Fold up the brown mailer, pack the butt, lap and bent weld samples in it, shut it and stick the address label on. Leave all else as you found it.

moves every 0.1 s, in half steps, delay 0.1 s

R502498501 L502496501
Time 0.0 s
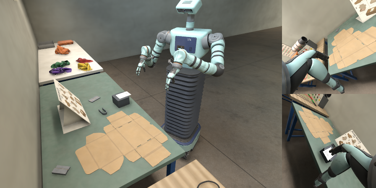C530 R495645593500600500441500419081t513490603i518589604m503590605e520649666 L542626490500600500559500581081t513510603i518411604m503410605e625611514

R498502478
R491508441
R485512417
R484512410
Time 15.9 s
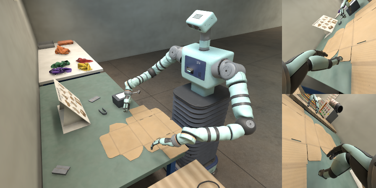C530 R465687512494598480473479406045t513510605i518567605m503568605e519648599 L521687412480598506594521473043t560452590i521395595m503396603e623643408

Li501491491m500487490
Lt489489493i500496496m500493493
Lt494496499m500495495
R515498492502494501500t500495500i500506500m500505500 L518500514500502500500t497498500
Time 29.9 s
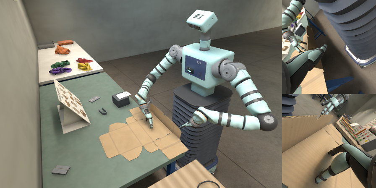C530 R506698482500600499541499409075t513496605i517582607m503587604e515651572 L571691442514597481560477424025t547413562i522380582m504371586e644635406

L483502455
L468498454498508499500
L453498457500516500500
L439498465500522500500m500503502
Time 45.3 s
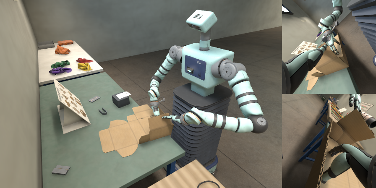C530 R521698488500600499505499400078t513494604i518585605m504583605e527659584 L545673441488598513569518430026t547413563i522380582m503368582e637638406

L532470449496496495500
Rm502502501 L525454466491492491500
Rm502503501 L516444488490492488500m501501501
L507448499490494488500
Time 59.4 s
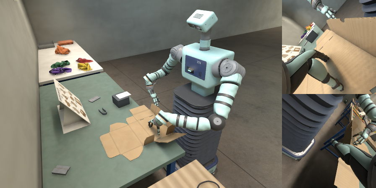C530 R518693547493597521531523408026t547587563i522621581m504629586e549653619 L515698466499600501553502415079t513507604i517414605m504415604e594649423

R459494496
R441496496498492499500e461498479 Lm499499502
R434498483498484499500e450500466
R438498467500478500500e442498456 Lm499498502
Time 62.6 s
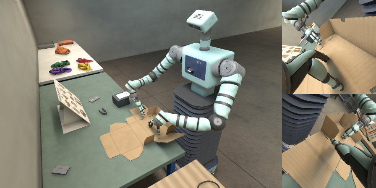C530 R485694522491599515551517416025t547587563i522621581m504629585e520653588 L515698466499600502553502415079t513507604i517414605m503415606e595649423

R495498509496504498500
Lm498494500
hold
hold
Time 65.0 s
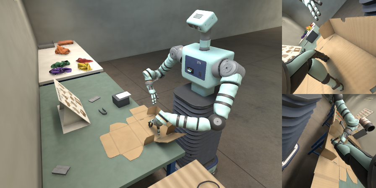C530 R517675529499600504513504401025t546587563i522621581m504629585e541656611 L515698466499600502553502415080t513507604i517414605m504414605e595649423

R572546497496516498500
R554558488498510499500 Lm499496501
R512540482498504499500
R476514478
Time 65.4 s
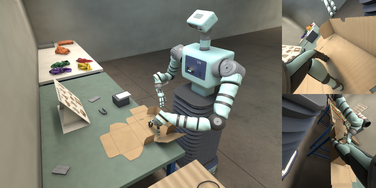C530 R533685528500600501499501400025t546587563i522621581m504629585e565661611 L515698466499600502553502415080t513506604i517414605m503414605e594649423

R465502481e469510477 Lt500499500
R469500486m499500500e476508481
Lt500498500
R495494502m497500500
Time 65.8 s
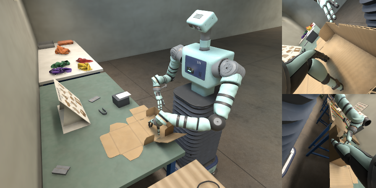C530 R527688524500600500500500400025t546587563i522621581m506629585e560663607 L515698466499600502553502415080t513506604i517414605m503414605e595649423

R495472522 Lt500497500m499499501
R488452544m495500500 Lt500496501
R468454551m498500500 Lm499500501
R447466549500500500500e465468536 Lm500501501
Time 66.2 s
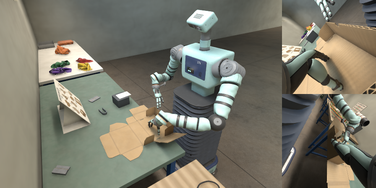C530 R525681530500600500500500400025t546587563i522621581m503629586e555658614 L515698466499600502553502415080t513506604i517414605m503412605e594649423

R428478541498496499500m501500500e461474522
R417490533498494499500e456478510 Lm500501500
R411502518496490500500e450486496 Lm500502500
R409512506491486500500e447494481
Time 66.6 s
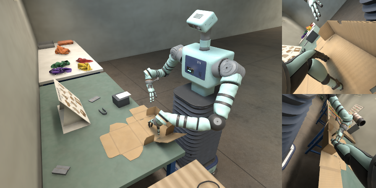C530 R508677539501600498503498400025t546587563i522621581m503629586e546654617 L515698466499600502553502415079t513505604i517414605m503413605e594649423

R406518498491482500500e445498466 Lm500502501
R407522491491480500500e440500455 Lm500503501
R412522487489480499500e440498450 Lm500503502
R422520488491482500500e445496450 Lt500496500
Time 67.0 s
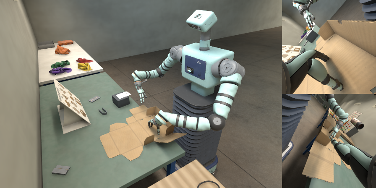C530 R490681538503600492516492402025t546587563i522621581m503629586e536653611 L515698466499600501553501415079t513506604i517414605m503413605e594649423

R450512492495488502500 Lm500504502
R478506495
R494500499499498502500
hold
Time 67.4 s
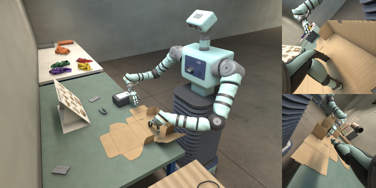C530 R478685536504599487525486404025t546587563i522621581m503629586e527652603 L515698466499600502553502415078t513504604i517414605m504413605e594649423

Lm500505501
hold
R496500498504502502500 L504508500
R473510488513500505500 L511496506496494498500t501498500
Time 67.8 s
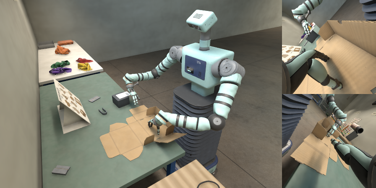C530 R478685537504599487525486404025t546587563i522621581m503629586e527652603 L515698466499600501553502415077t513504604i517414605m503413605e594649423

R448520474524500506500 L519482510496486498500m500505501
R439528470526500507500 L527478517499478497500t500502501e527510496
R441532471521500507500 L532482524501474498500t500504501m500498500
R445542475514502508500 L535488528500472500500t500504500m500497499
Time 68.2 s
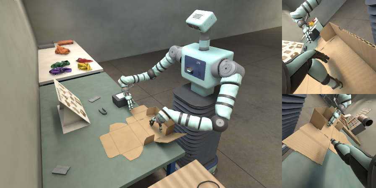C530 R466691532501600503526503403025t546587563i522621581m503629586e519650595 L519695469500600500563500423075t513504605i517414605m503418606e598650422

R452548479509504505500 L533496527500474500500
R473532488 L529504522500478500500
L525510518500484500500
L522516514500490500500
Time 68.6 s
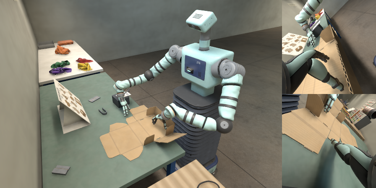C530 R457699529499600508524508403025t546587563i522621581m503629586e512647582 L525695474500600500577500436079t513507604i517414605m503415605e606654423

R503496499501500503500 L517520511499496502500
L511512506495498509500
L508506502492500514500
L505504503489500517500m501500501
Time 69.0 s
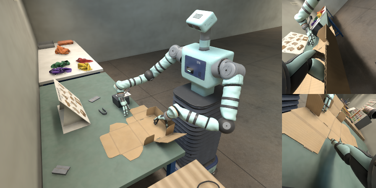C530 R457699529498600509524509403025t546587563i522621581m503629586e512648582 L528698476495600498579503439080t513507604i517414605m503415605e611657426

L505504503488500518500
L506504501490500519500t500499500
R504498497 L506504501491502518500
R508500481 L504504500494502511500
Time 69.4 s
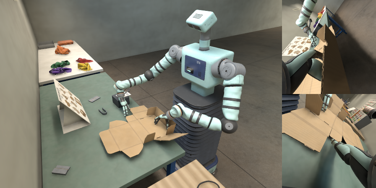C530 R457699529498600509524509403025t546587563i522621581m503629586e512648582 L528698476482598490578508438080t512508604i517414605m503414606e616660429

R514502465 Lt501498501
R519504460492500498500
R520508467484500496500 Lm501500500
R514506478488500498500 Lt502497501
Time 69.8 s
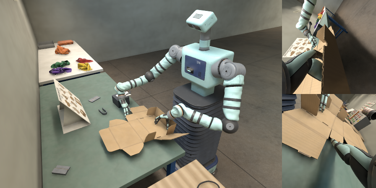C530 R460701522499600505524505403025t546587563i521620582m503629586e513649579 L528698476479597488578509438081t512508604i517414605m503415606e618661430

R508500489494500499500i502501499
R505498496 Lt501496501i500502501m500501500
Ri501501499 Lt500492502i500505501m500503500
Lt500491502i500506501
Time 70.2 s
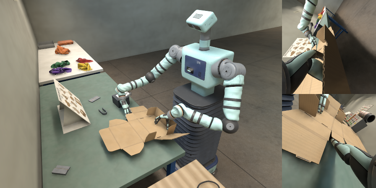C530 R461702519500600500524500403025t546587563i523620582m503629586e514650578 L529698476479597489578509438080t512507604i517415606m503414605e618661429

Lt501492502
hold
Ri500501499 Lt501494501i500499499
R503496499 Lt501495501i501498499
